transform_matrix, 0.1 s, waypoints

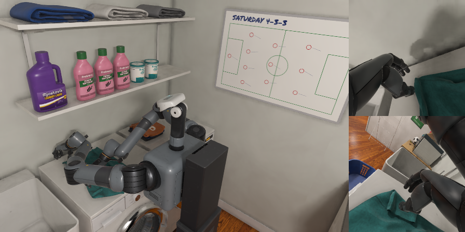R 457 182 68, 1 19 -98, 9 98 19, 40, tips 17 18 124, 26 75 125, 6 75 125, -15 75 121. L 788 170 70, 14 3 -99, -92 -36 -14, 41, tips 16 -18 123, 26 -76 125, 6 -76 125, -15 -76 121. Base. Camera -490 715 1013, 55 -70 -45, -77 -64 6
right matrix: -0.996 0.092 0.013 0.457 0.093 0.978 0.187 0.182 0.005 0.187 -0.982 0.068; gripper: 0.040; thumb: 0.017 0.018 0.124; index: 0.026 0.075 0.125; middle: 0.006 0.075 0.125; ring: -0.015 0.075 0.121
left matrix: 0.364 -0.921 0.142 0.788 -0.931 -0.363 0.034 0.170 0.021 -0.145 -0.989 0.070; gripper: 0.041; thumb: 0.016 -0.018 0.123; index: 0.026 -0.076 0.125; middle: 0.006 -0.076 0.125; ring: -0.015 -0.076 0.121
base: 0.000 0.000 0.000

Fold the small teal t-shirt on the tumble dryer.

right matrix: -0.996 0.094 0.012 0.455 0.094 0.980 0.175 0.194 0.005 0.176 -0.984 0.051
left matrix: 0.373 -0.917 0.141 0.796 -0.928 -0.372 0.029 0.170 0.026 -0.142 -0.990 0.055; gripper: 0.040; index: 0.026 -0.075 0.125; middle: 0.006 -0.075 0.125; ring: -0.015 -0.075 0.121
